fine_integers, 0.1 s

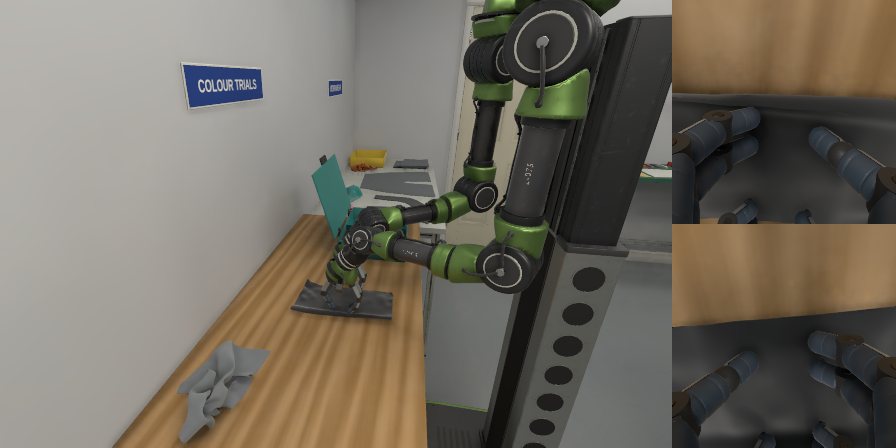R 447 -53 883, 0 6 -100, -100 0 0, 36, tips 0 -27 145, 12 26 146, -12 26 147. L 447 44 882, 0 -5 -100, 100 -1 0, 36, tips 0 27 146, 12 -26 146, -12 -26 146. Base. Camera 290 879 1494, 19 -90 -38, -98 -20 0
44725,-5300,88273,-21881,21959,603,3606,0,-2729,14520,1152,2584,14649,-1151,2589,14656,44653,4428,88239,21990,21871,-531,3603,0,2721,14556,1151,-2565,14633,-1151,-2620,14634,0,0,0

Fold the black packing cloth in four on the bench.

44708,-5294,87522,-21861,21944,592,3639,0,-2668,14600,1151,2567,14662,-1151,2624,14664,44614,4450,87506,21986,21864,-524,3618,0,2728,14552,1151,-2590,14636,-1152,-2631,14628,3,-2,1
